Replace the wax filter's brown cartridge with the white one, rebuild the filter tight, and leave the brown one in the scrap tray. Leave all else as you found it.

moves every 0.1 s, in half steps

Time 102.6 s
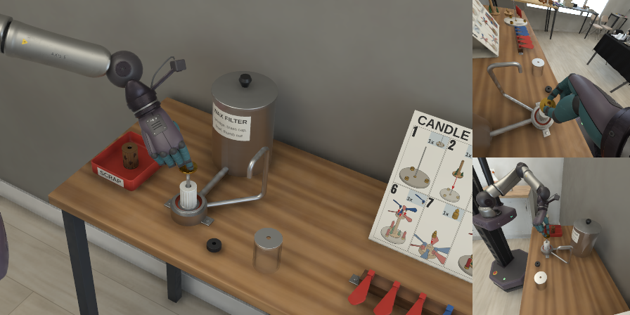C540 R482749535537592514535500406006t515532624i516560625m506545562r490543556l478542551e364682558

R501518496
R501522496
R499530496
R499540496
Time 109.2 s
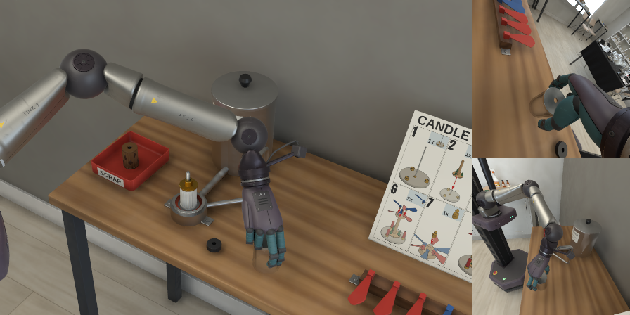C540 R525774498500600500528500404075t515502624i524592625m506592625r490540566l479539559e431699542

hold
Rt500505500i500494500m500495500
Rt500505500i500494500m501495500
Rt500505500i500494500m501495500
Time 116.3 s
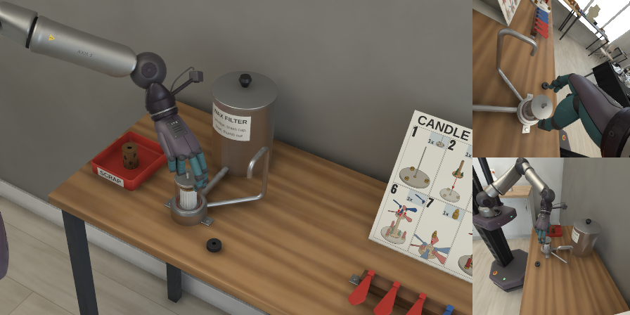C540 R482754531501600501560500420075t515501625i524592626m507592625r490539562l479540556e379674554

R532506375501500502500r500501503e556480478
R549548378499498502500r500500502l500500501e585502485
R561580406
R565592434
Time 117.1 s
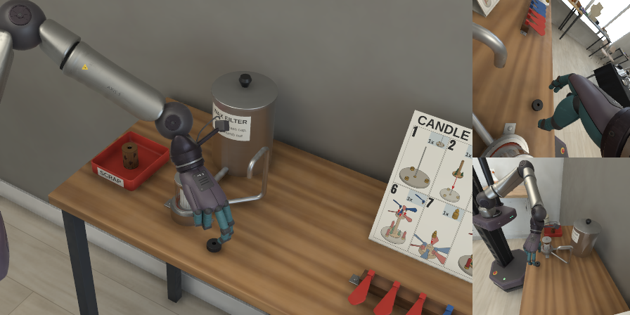C540 R496769508500600500560500420075t515502625i524592626m507592625r490540566l479539559e401678551

hold
hold
hold
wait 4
R499516498t500511500i500489500m500488500
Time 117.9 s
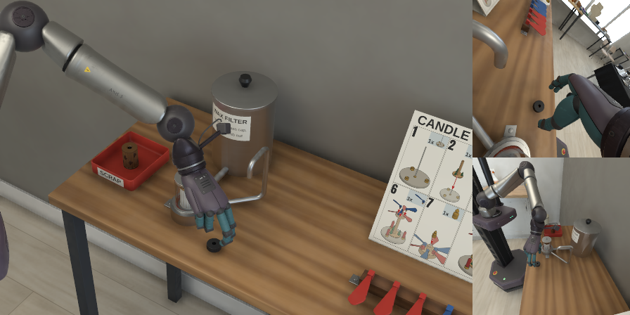C540 R497770508500600500560500420075t515502625i524592626m507592625r490540566l479539559e402679551

R499536498
R499558498t500510500i500490500m500488500
R499568498t500508500
R499562498t500502500i500495500m500496500
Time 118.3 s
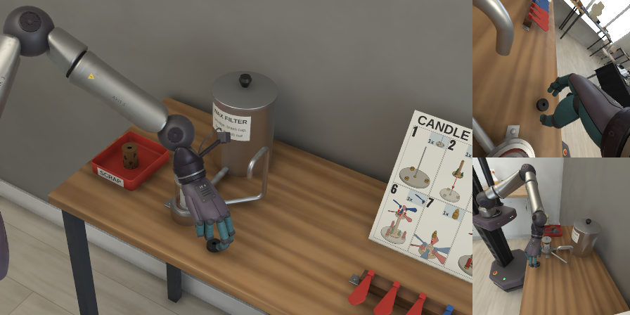C540 R497778508500600500560500420050t515514625i524580626m507578626r490540566l479539559e404683552

R499546498t500502500
Ri500498500m500498500
Rt500506499i500497499m500497499r500500499l500500499
Rt500502499i500498499m500499499r500500501l500499500
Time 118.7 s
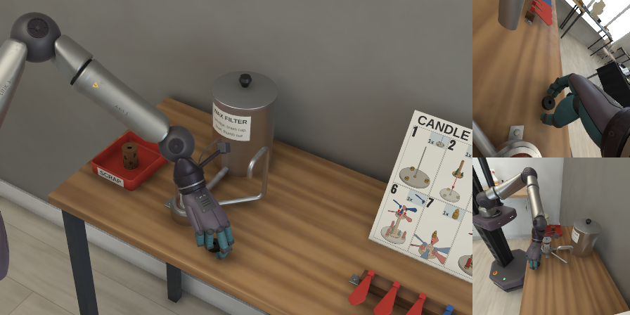C540 R497784508500600500560500420044t515516625i524576626m507575625r490540566l479539559e406686553

Rt500501500i500500499m500501500l500500501
R499500496i500502500r500500501
hold
Rt500505500i500496501m500495500
R499500498t500506500
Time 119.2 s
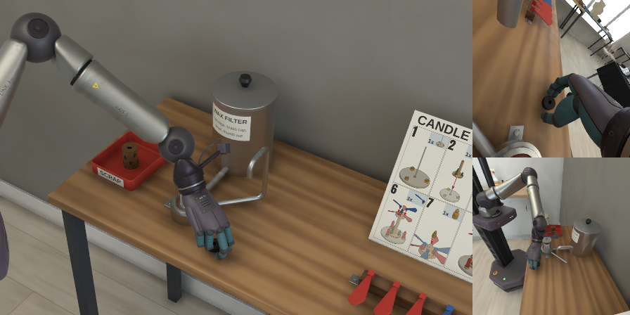C540 R497784508500600500560500420039t515519625i524574625m507573625r490540566l478539560e406686553

Rm500495500
Rt500505500i500494500m500495500
Rt500504500i500494500m500495500
Rt500504500i500494500m500495500
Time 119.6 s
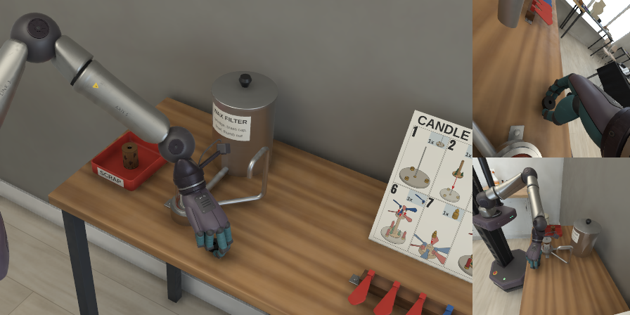C540 R497784508500600500560500420028t515525625i524568626m507567625r490540566l478539560e406686553

Rt500505500i500494500m500495500
Rt500503499i500498499m500499499
Rt501508498i499497499m500498499r500500498l501500498
Rt501512497i499496498m500496498r500500497
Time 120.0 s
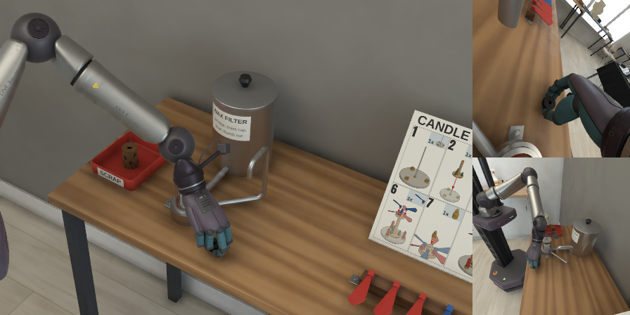C540 R497784508500600500560500420026t515526624i524566626m507567625r490540565l479539559e406686553

R499496498t501512497i499494498r500500497l501500497
R499480498t501512497i499493498m499494498r500500497
R499458498500496500500r500500497l501500497
R495426504500482500500r500500497
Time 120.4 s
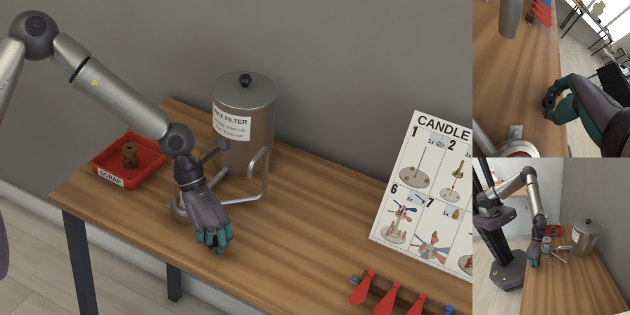C540 R497780508500600500561500421025t515527624i524566625m506566625r490540562l479539556e406685552

R492400510500462500500r500500497l500500498
R485388521500430500500r500500497l500500498
R479390531500402500500
R475400536500386500500r500501497l500501498
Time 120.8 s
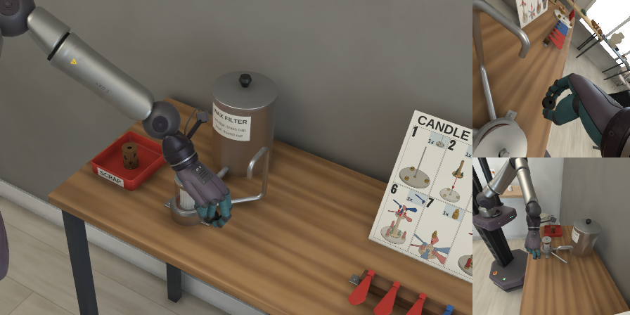C540 R495764512499600500586501450025t515527624i524566625m506566625r490540559l479540553e399665542

R475408538502382499500
R477418537502388499500e499376287
R482428532501396498500r500501499l500501499e504414306
R485438529501406496500e509444336
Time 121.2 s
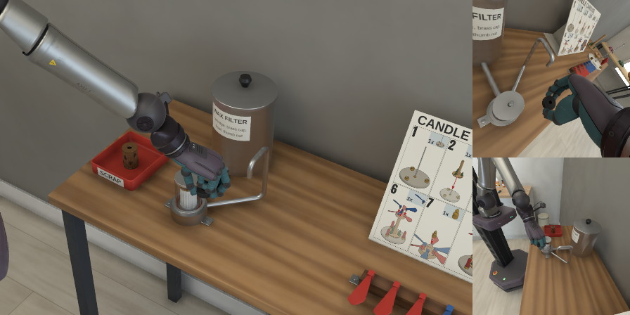C540 R491752518498600500600502508025t515527624i524566625m506566625r490541557l478541552e398643510

R486450525501410496500e512466364
R486462523501412498500r499501499l500501499e519484389
R487472522502410499500
R487478522502406499500
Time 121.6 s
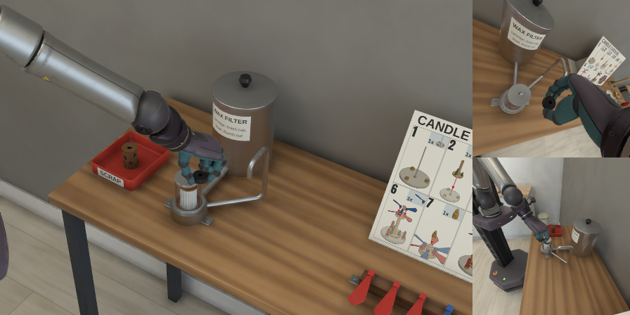C540 R489746521500600498584501555024t515527624i524566625m506566625r490542556l478542551e400639491

R488488524504392501500
R487498527504378501500
R485506527504366501500
R484510525504360501500
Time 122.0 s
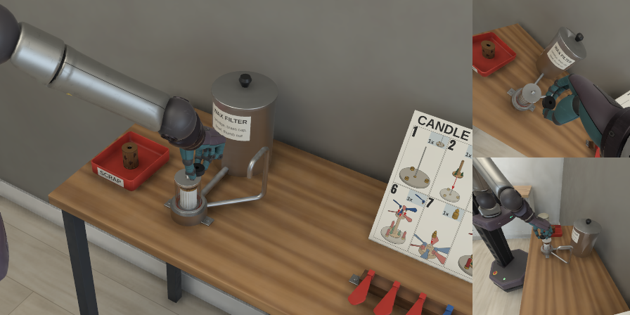C540 R487746526501600499532501595024t515527624i524566625m506566625r490542556l478542551e410642482

R484512525503358503500
R484512523503358503500
R482514524501358504500
R481514522501358502500
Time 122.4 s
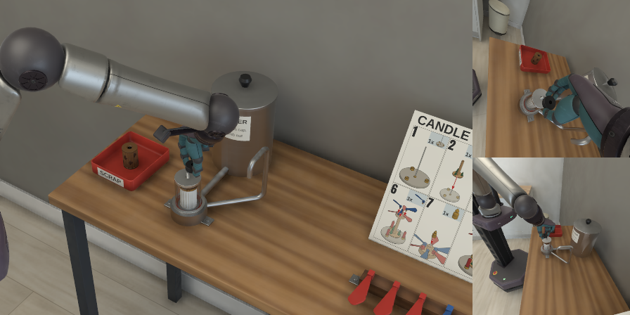C540 R485747530501600500455501589024t515527624i524566625m506566625r490542556l478542551e426652480

R483514521501362502500
R485512521499372502500
R488510518499396502500
R489508513499422502500
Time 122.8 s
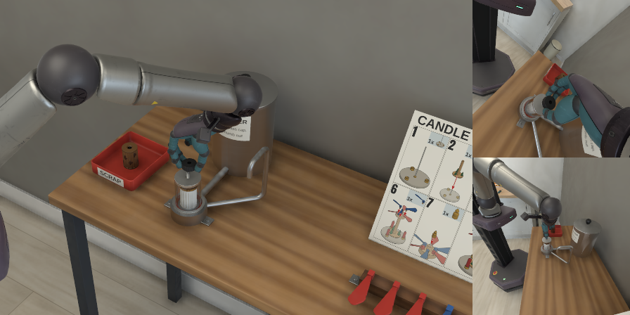C540 R483749534501600500409501542024t515527624i524566625m506566625r490542556l478542551e437663486

R492504508499454502500
hold
Rt500511497m501495498r500501500
hold
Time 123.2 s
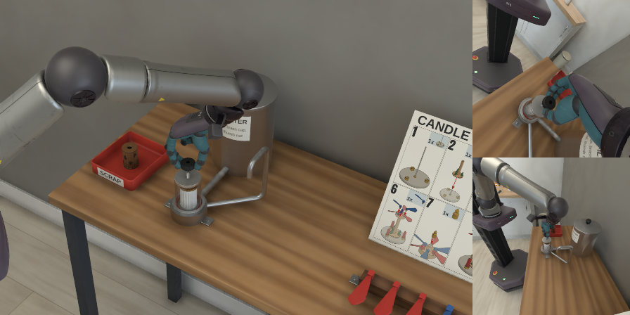C540 R482750535500600500404500528025t515526624i524566625m506566625r490542556l478542551e439666489

R499500498500498500500
hold
hold
hold
hold
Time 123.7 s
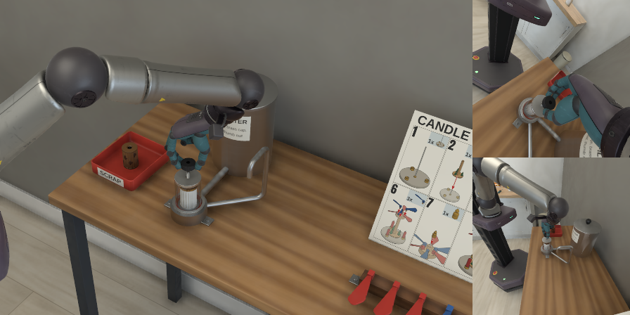C540 R482750535500600500404500527025t514526624i524566625m507566625r490543556l478542551e439667490

R498502499500484500500
R498504499499466498500
R498508501499458498500
R498512501499460498500
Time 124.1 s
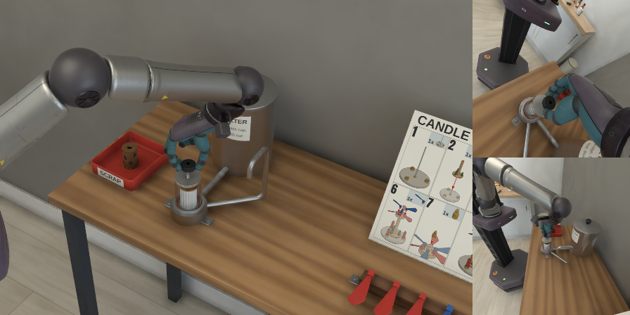C540 R482751535501600500401501511025t514526624i524566625m507566625r490543556l478542551e440668491

R498516501499472498500
R498520499
R498520499
R498520499t502512498
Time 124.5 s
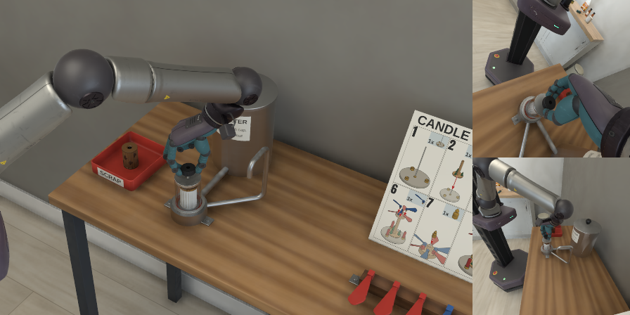C540 R482754535501600500400501502025t514526624i524566625m507566625r490543556l478542551e441670493

hold
hold
hold
R499500496501524502500
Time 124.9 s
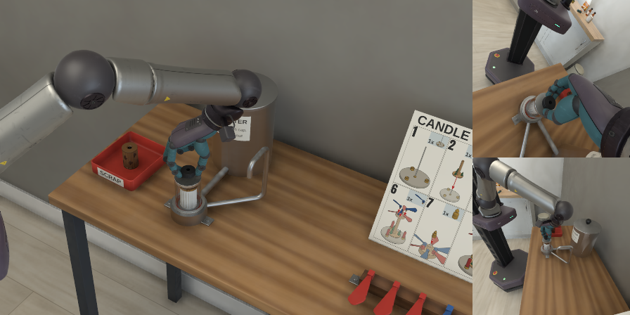C540 R482755535501600500400501502025t515526625i524566625m507566625r490543556l478542551e442670493

R497500497501552502500t502513497m499494498
R497498497502594501500
R497498497502626501500t503513496
R497498497502648501500e447430442
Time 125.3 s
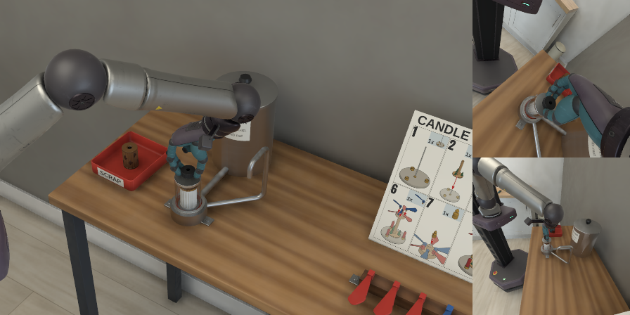C540 R482755535501600500414501550024t514526624i524565625m506566625r490543556l478542551e439666487

R497498497501658502500
R498498499501662502500
R497498497502662499500
R497498497502662499500
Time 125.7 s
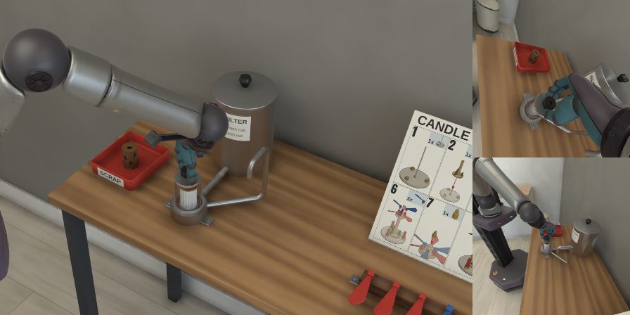C540 R482755535500600500473500596025t514526624i524565625m506565625r490543556l478542551e427653481

R497498497500660500500
R496498495500646500500
R496498495499628498500
R495498495499614498500t504514497
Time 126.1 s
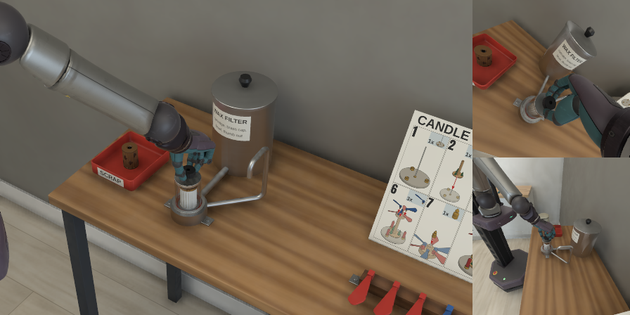C540 R482756535499600499558501582024t514527624i524566625m506566625r490543556l478542551e412644484

R495498497499596498500
R495498497501578498500
R496498499501566498500t504512497i498492498m500492497
R496498499501560498500e446502592
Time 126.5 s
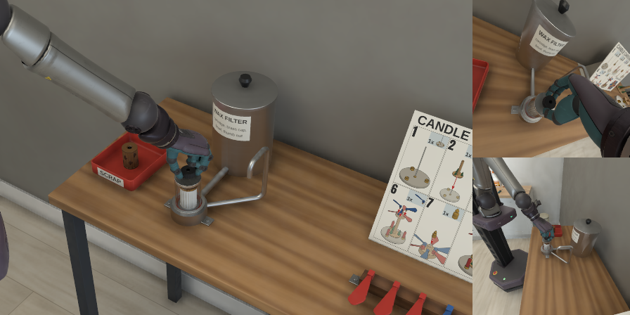C540 R482756535499600500587500549024t515528624i524567625m506567625r490543556l478542551e403641495

R496498499500558500500
R496500499500558500500e436518615
R496498499500560500500
R496498499500564500500t501511497i499491498m500493498e425544635
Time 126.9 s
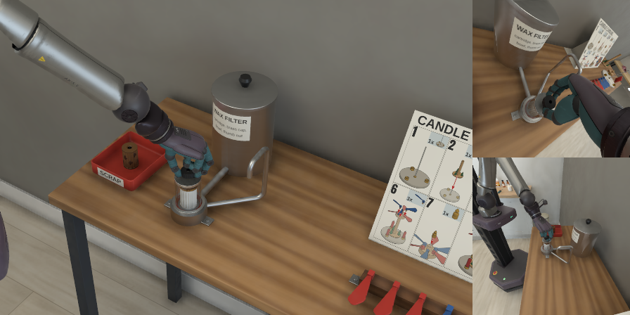C540 R482756535499600501598501518024t516528624i523567625m506566625r490543556l478542551e394643512

R496498501498566499500e423556635
R496498501498568499500
R498498499498582499500
R498498499498606501500
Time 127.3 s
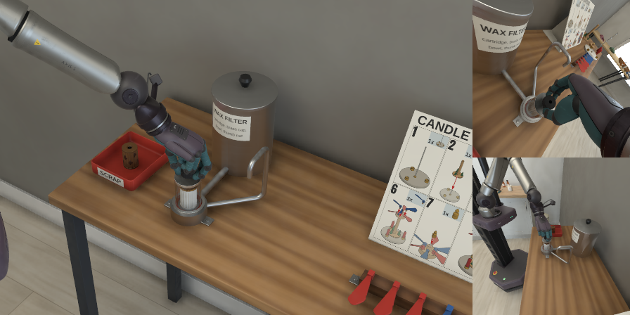C540 R482756535499600501598501478024t516527624i524567625m506566625r490543556l478542551e383652533

R498496501498628499500
R499496502498644499500
R497496503498654499500
R498496501498658499500
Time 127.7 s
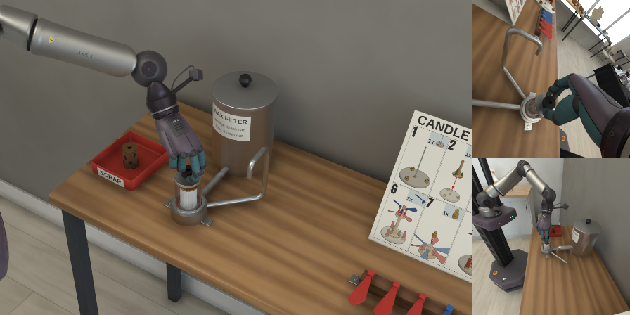C540 R482756535500600501553501415024t515527624i524566625m506566625r490543556l478542551e378678556

R498498501498660501500
R498498501498662501500
R498498499498652501500
R498498499499630502500
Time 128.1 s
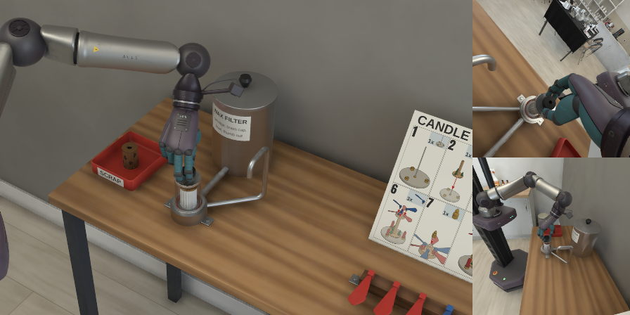C540 R482756535501600500479500402024t515527624i524566625m506566625r490543556l478542551e397693559

R498496499501596502500
R498496499501558502500
hold
hold
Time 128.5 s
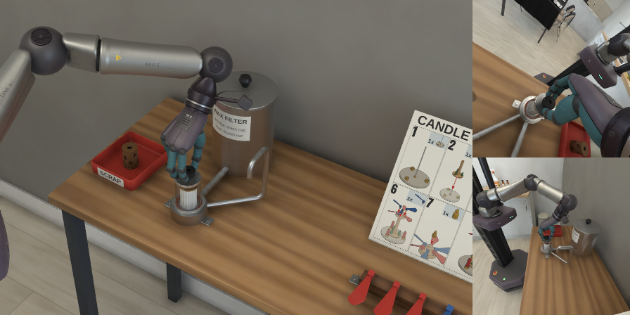C540 R482756535500600499441500420024t516527624i524566625m506566625r490543556l478542551e408696556

hold
Rt500513497
hold
Rt500508499i499495499m500497499
Rt500501500i500499500m500499500
R499498498502490501500t500498500i500502500m500502500
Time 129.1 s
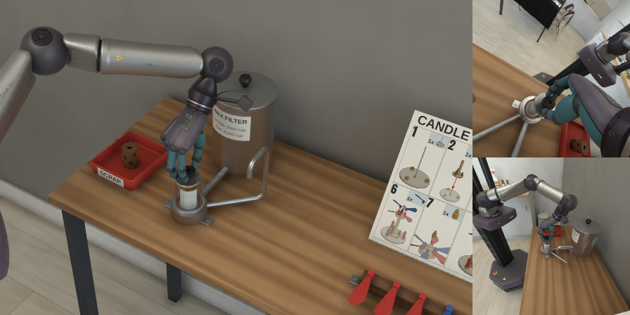C540 R482755535500600499440500420026t516525625i524567626m506566625r490543556l478542551e408696556

R499498498502468501500t500496500i500504500m500504500
R499498498502436499500t500493500i500508500m500508500r500499501l500499501
R498498499500398500500m500507500r500497503
R497498497499368498500t500497500r500498506l500499504
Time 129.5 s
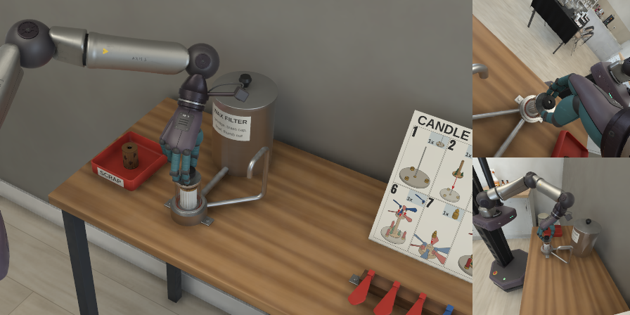C540 R482755535500600501473501404040t516519625i524575626m506574625r490541558l478541552e401693558

R497498497499350498500t499499500i500501500r500499504l501498506
R497496497498342499500r500500503
R497496497498340499500r500500502l500500503
R497498497498340499500r500500502l500500502
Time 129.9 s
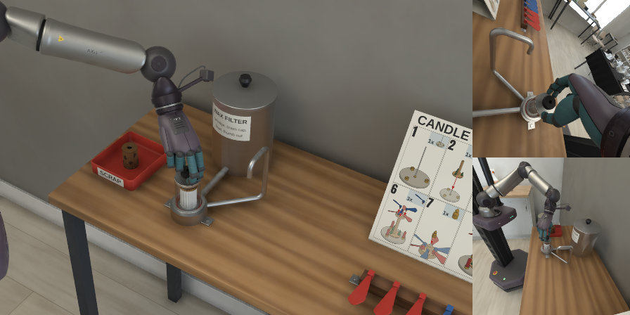C540 R482755535499600501556502417041t515519625i524575626m506575625r490540562l478540557e381680557

R497500497498344499500r500500502
R496500495499354496500r500500502l501499502
R497498497499378496500r500500502
R498496499501400496500r500500502
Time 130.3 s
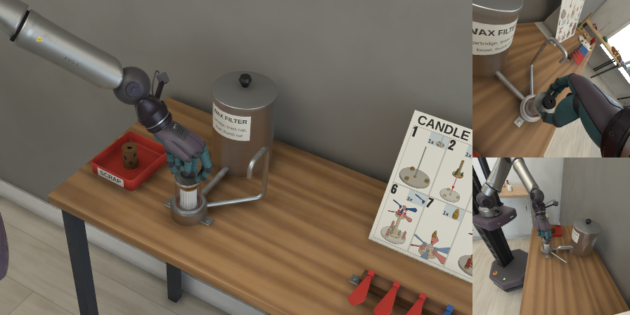C540 R482756534498600500598502479041t515519625i524575626m506575625r490540565l479539559e381656538

R498494501501418496500e564416362
R498494499503428497500e567434365
R499494498501432498500
R499494496501438498500
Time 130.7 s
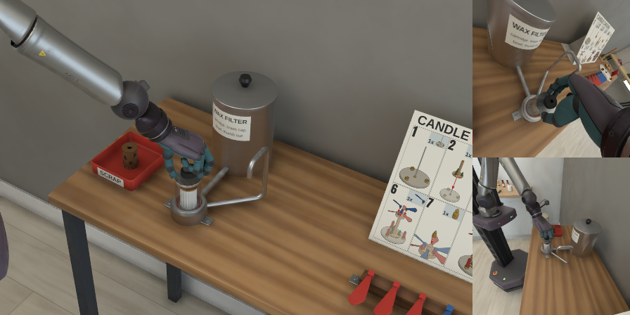C540 R481756535499600500598501520041t515519625i524575626m506575625r490540566l479539560e392644516

R501494498501440498500e565474374
R499492498501444498500
R499494498501444498500e554494394
R499494498502444499500
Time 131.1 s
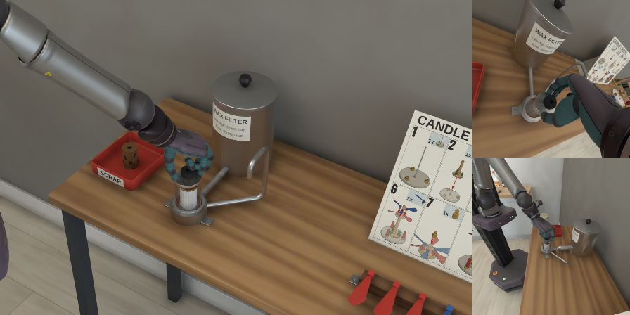C540 R481756535500600499587501549041t515519625i524575626m506575625r490540566l479539560e401641497

R499496498502434499500e552508411
R501496498502418499500
R502494499502404499500
R502496499502386499500
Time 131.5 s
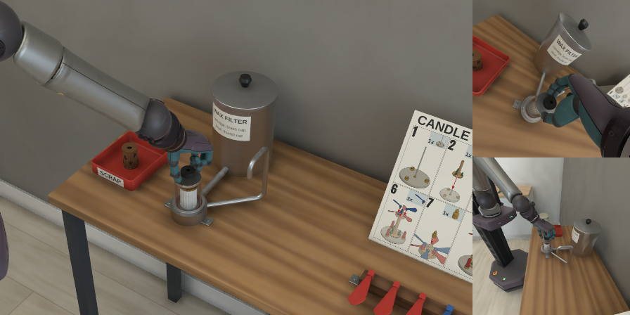C540 R482755535500600499557501582041t515519625i524575626m506575625r490540566l479539560e410643484

R501496498502368499500
R501498496502352499500
R498500494502344499500
R498500494501340502500
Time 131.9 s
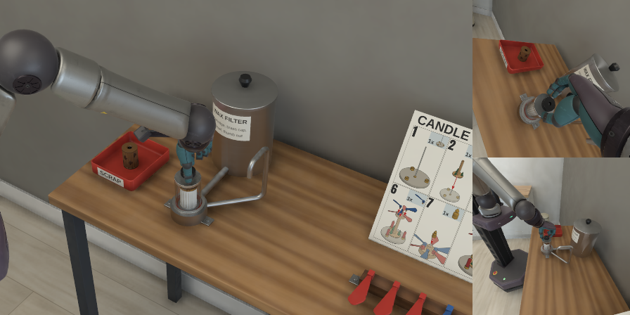C540 R482755535501600500481500598041t515519625i524575626m506575625r490540566l479539560e424651476

R498502494501340502500
R500502494499338502500
R500504494498340501500
R499502496496354501500
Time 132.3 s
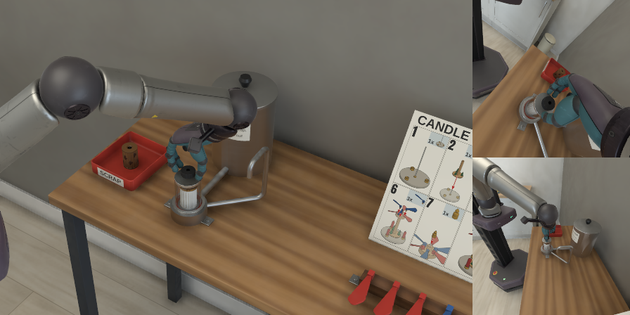C540 R482755535501600502412500547041t515519625i524575626m506575625r490540566l479539560e439665480

R499502498496378501500
R498500499496416501500
R498500499496452501500
hold
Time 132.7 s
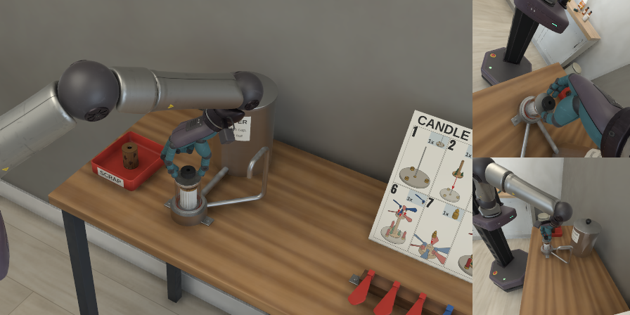C540 R482755535500600501400500504041t515519625i524575626m506575625r490540566l479539560e444672488

hold
hold
hold
Rt500506500i500493500m500495500
R498500499500502500500
